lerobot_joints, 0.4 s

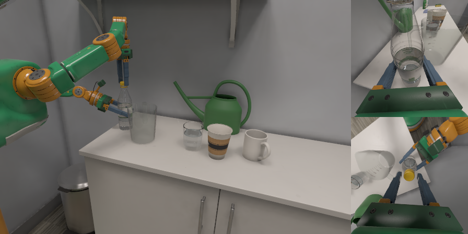R joints 120 30 -99 54 -73 110 -123, 428 -215 221, 0 0 -100, 54 84 0, 43. L joints 63 -4 -79 63 -101 21 -21, 434 -233 81, 28 -88 -37, -95 -30 0, 60. Torso joints 653. Camera -382 -715 442, 88 28 -38, 32 -95 3
{"right_j1.pos": 119.6, "right_j2.pos": 29.9, "right_j3.pos": -99.4, "right_j4.pos": 53.7, "right_j5.pos": -72.6, "right_j6.pos": 109.7, "right_j7.pos": -122.6, "right_grip.pos": 54, "left_j1.pos": 62.5, "left_j2.pos": -4.3, "left_j3.pos": -79.0, "left_j4.pos": 62.7, "left_j5.pos": -100.8, "left_j6.pos": 21.4, "left_j7.pos": -20.9, "left_grip.pos": 75, "t1.pos": 653.1}

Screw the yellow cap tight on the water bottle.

{"right_j1.pos": 119.5, "right_j2.pos": 29.8, "right_j3.pos": -99.4, "right_j4.pos": 53.4, "right_j5.pos": -72.5, "right_j6.pos": 109.8, "right_j7.pos": -122.8, "right_grip.pos": 0, "left_j1.pos": 62.6, "left_j2.pos": -4.2, "left_j3.pos": -79.0, "left_j4.pos": 62.8, "left_j5.pos": -100.8, "left_j6.pos": 21.4, "left_j7.pos": -20.8, "left_grip.pos": 63, "t1.pos": 653.2}
